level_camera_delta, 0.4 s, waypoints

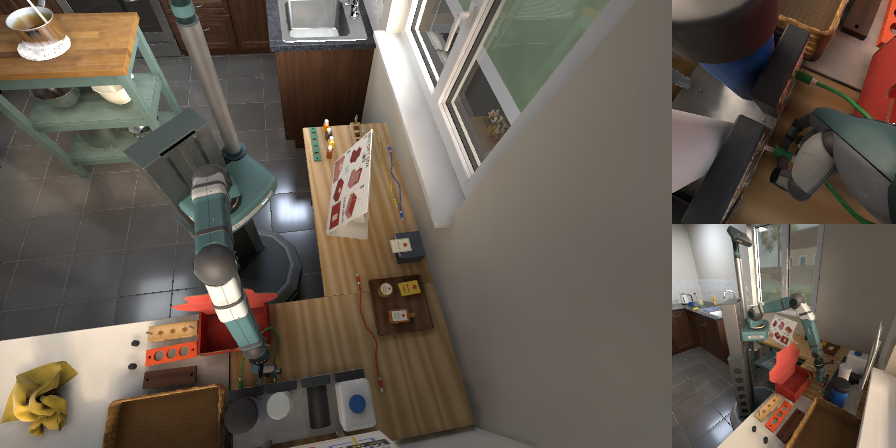R -139 1240 2, 66 70 -27, -74 67 -5, 1, tips 17 34 106, 21 56 107, 6 45 63. Base. Camera 2037, 6 89 44, 100 -6 0

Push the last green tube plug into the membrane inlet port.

R501499491500500500499t503512494i500488493m500500500 B500500500
